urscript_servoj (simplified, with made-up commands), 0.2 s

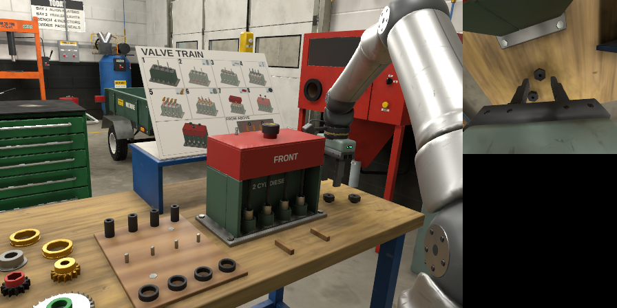R joints 41 47 6 75 -5 59 -113, 541 -379 60, 0 1 -100, 98 -19 0, 44. Torso joints 460. Base. Camera -55 367 366, 80 -54 -26, -55 -83 4
servoj([0.7163, 0.8129, 0.1115, 1.3039, -0.0834, 1.0323, -1.9800])
rq_move(152)
set_torso([0.460])
set_base([0.000, 0.000, 0.0000])

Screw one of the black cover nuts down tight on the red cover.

servoj([0.7154, 0.8201, 0.1089, 1.3048, -0.0874, 1.0202, -1.9788])
